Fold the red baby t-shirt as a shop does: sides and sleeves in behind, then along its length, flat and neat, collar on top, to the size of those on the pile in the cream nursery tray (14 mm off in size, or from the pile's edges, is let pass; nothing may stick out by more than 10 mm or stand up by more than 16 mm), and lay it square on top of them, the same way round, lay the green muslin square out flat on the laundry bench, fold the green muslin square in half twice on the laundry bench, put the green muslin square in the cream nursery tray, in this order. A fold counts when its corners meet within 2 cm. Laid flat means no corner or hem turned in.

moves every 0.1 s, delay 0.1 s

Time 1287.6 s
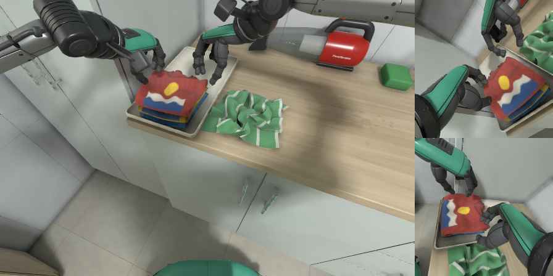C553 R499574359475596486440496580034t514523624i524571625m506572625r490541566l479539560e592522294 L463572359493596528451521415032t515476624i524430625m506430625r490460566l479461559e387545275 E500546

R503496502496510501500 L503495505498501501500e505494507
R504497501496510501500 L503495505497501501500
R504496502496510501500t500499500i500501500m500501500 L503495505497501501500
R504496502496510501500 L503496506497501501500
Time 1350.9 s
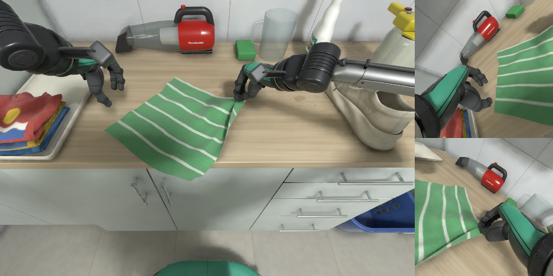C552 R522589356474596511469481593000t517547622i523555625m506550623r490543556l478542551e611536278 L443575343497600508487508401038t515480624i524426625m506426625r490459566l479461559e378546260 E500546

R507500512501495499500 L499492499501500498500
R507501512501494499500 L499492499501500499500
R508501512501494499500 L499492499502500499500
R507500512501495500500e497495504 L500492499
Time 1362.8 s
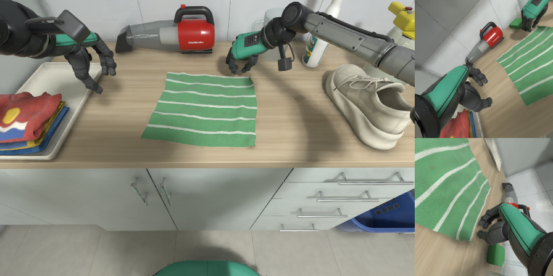C553 R525593393502591541401497512010t515534625i523560625m506559625r490540566l479539560e583543298 L442565343501599513487513402038t515480624i524426625m506426625r490459566l479461559e377543257 E500546

R500506500500500499500
R500507500
R500507500500500499500
R501507500t500498500i500502500m500502500
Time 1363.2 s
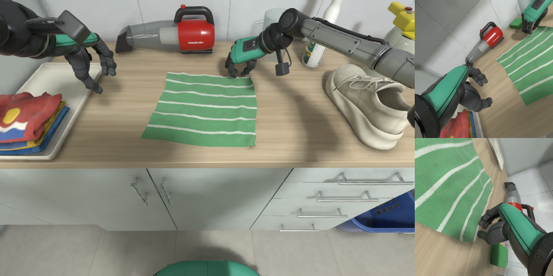C553 R525596393503591541401498512010t515534625i523560625m506559625r490540566l479539560e583543298 L442565343501599513487513402038t515480624i524426625m506426625r490459566l479461559e377543257 E500546

R501504500500498500500
R503501500500496501500
R503501500500495501500t500497500i501504500m500503500
R504501500500495501500t500498500m500502500
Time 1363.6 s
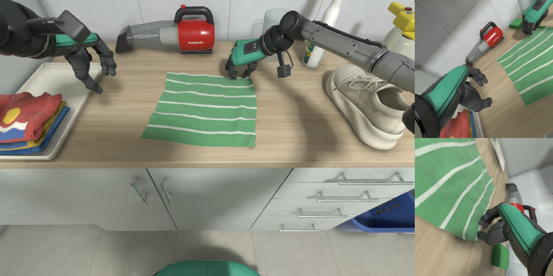C552 R526597393501591541400498508014t515532625i523562625m506561625r490540566l479539560e582544298 L442565343501599513487513402038t515480624i524426625m506426625r490459566l479461559e377543257 E500546

R504501500500496501500t500495500i501506500m500505500
R503501500500496500500t500498500i500504501m500502500
R503501500500497500500t500495500i500507500m500505500
R503501500499497501500t500498500i500504500m500502500
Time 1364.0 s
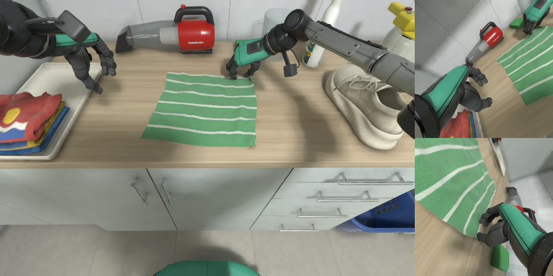C552 R527597393498591541400496502022t515528625i524566625m506565625r490540566l479539560e581545298 L442565343501599513487513402038t515480624i524426625m506426625r490459566l479461559e377543257 E500546

R503502501499497501500t500494500i500508500m500505500
R503501501500497501500t500498500i500504500m500502500
R503501500t500494500i500509500m500506500
R503501500500498500500t500498500i500505501m500502500
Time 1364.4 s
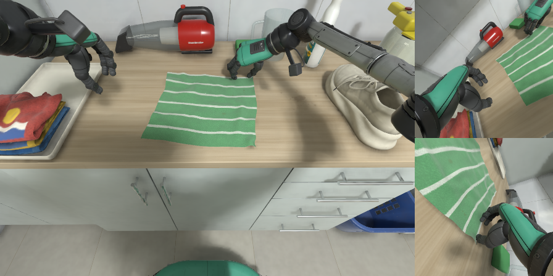C552 R528598393494591541400495498032t515524625i523572625m506570625r490540566l479539560e580546299 L442565343501599513487513402038t515480624i524426625m506426625r490459566l479461559e377543257 E500546

R503501501500497500500t501494500i500509500m500506500
R502501501500498501500i501507500
hold
Ri501499500m500501500
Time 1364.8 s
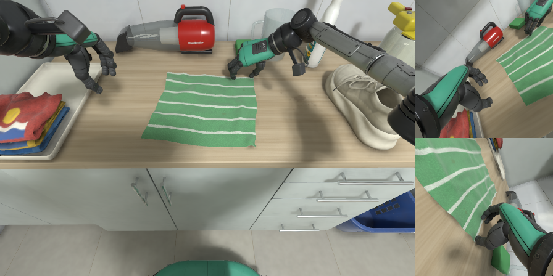C552 R529598394492591540400493495043t515520625i524581625m506576625r490540566l479539560e579546299 L442565343501599513487513402038t515480624i524426625m506426625r490459566l479461559e377543257 E500546

Rt500497500i500495501
hold
Ri500496500
Ri500496500
Rt500501500i500496499
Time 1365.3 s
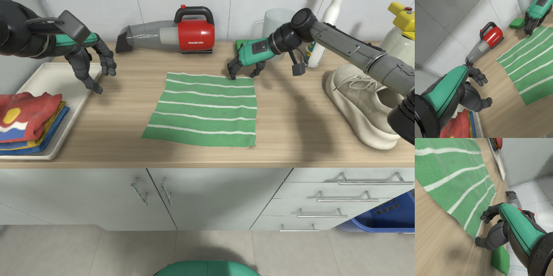C552 R529598394492591540400493495045t515517624i524578626m506576625r490540566l479539560e579546299 L442565343501599513487513402038t515480624i524426625m506426625r490459566l479461559e377543257 E500546

Ri500496500
R502501500500500499500
R502500500i500497500 L502500503501500500500
R501498501 L503500505
R501497501 L504500506
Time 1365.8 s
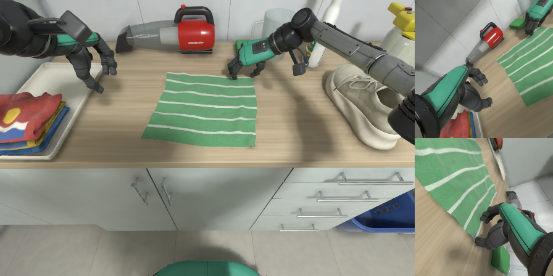C552 R529598393492591540400494495043t515518625i524575626m506576625r490540566l479539560e579546299 L443565343501599514487514402038t515480624i524426625m506426625r490459566l479461559e377543258 E500546

R500495500i500501500 L505500507501500499500
R500493500i500502500 L505501508
R500493500 L505501509i500501500
R500493500 L506500509
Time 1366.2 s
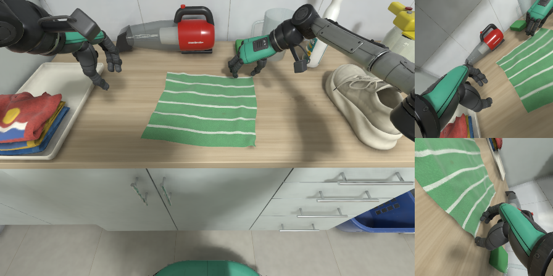C553 R529596394492591540400494495043t515518625i524575625m506576625r490540566l479539560e579545299 L445565347502599515487515402038t515480624i524426625m506426625r490459566l479461559e378545261 E500546

R500492500 L506501510501500499500
R499491500499501500500 L506501510
R499491499499503501500 L506501510t500499500m500501500
R500492498499506502500 L505500509501500500500
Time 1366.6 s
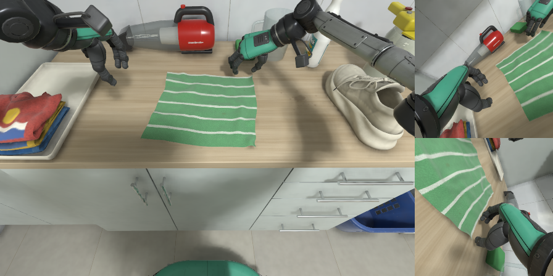C553 R529592394493591540400494496043t515518625i524575625m506576625r490540566l479539560e579544299 L447566351503599515487515402038t515480624i524427625m506426625r490459566l479461559e381547265 E500546

R502494498498508502500 L504500507
R501494498497508502500 L503500505501500500500
R501493498497509502500 L503501505
R501492497498509502500e511493497 L503501506501500499500
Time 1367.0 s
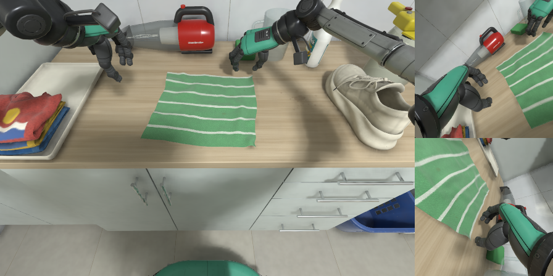C553 R530589393495593537401491508043t515518625i524576625m506576625r490540566l479539560e583543298 L449566354503599516487516402037t515479624i524427625m506427625r490459566l479461559e383549268 E500546

R501492496498509502500e512491495 L504500506
R502492495497510502500 L504500505
R502492496497510502500 L504500506501500500500
R502493495497509502500 L504501506
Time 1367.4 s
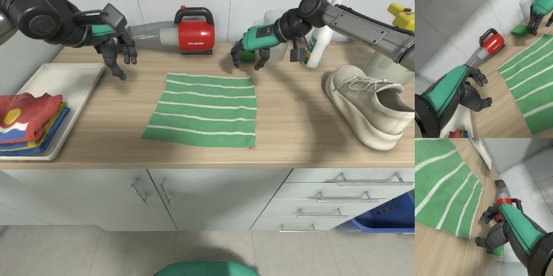C552 R530586391497594534403489523043t515518625i524576625m506576625r490540566l479539560e588540296 L451567357504598517487517402037t515479624i524427625m506427625r490459566l479461559e385550270 E500546

R502492495497509502500 L504501506
R502491495498509502500 L503500506
R502492494498510502500 L503500506501500499500
R502493494497510502500 L504500506
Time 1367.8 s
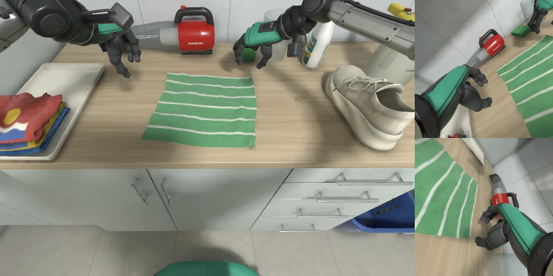C552 R531583389499595531408487537043t515518625i524576625m506576625r490540566l479539560e593538294 L452567360504598518487518402037t515479624i524427625m506427625r490459566l479461559e387551272 E500546

R502492495497510502500 L504500506
R502493495497509502500 L504500506
R501493495497509502500 L504501506501500500500
R501493496497510502500 L504501506
